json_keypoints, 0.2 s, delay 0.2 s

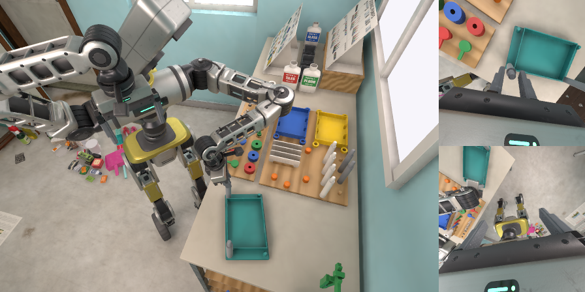R 281 -74 499, 0 0 -100, 0 -100 0, 110. L 351 136 150, 15 26 -95, 86 -51 -1, 29. Base. Camera 737 -102 929, -54 30 -78, 52 85 -4
{"right": {"points": [281.4, -74.5, 619.5, 281.4, -9.4, 499.5, 281.3, -139.4, 499.5]}, "left": {"points": [333.4, 104.6, 264.2, 372.1, 123.0, 149.5, 329.6, 148.2, 149.8]}, "base": [0.0, 0.0, 0.000]}

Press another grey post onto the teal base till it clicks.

{"right": {"points": [281.3, -74.6, 619.4, 281.4, -9.5, 499.4, 281.3, -139.5, 499.3]}, "left": {"points": [337.3, 111.9, 316.8, 378.2, 129.1, 202.1, 331.3, 156.7, 202.4]}, "base": [0.1, 0.0, 0.000]}
